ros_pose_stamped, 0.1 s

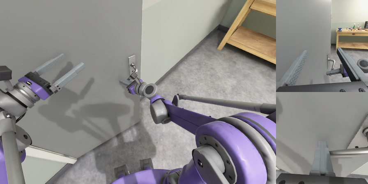R 488 -42 967, 76 50 -42, 55 -84 0, 0. L 380 116 1252, 70 -71 -7, -71 -70 5, 80. Camera 25 -16 1551, 53 -14 -84, -25 -97 0
right_pose: {position: {x: 0.4877, y: -0.0419, z: 0.9668}, orientation: {x: -0.806, y: -0.242, z: -0.518, w: 0.153}}
right_gripper: {position: 0.0000}
left_pose: {position: {x: 0.3798, y: 0.1165, z: 1.2517}, orientation: {x: 0.681, y: -0.266, z: 0.623, w: 0.279}}
left_gripper: {position: 0.0800}

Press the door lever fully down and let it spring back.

right_pose: {position: {x: 0.4910, y: -0.0531, z: 0.9548}, orientation: {x: -0.808, y: -0.241, z: -0.514, w: 0.155}}
right_gripper: {position: 0.0004}
left_pose: {position: {x: 0.3773, y: 0.1191, z: 1.2507}, orientation: {x: 0.680, y: -0.265, z: 0.623, w: 0.280}}
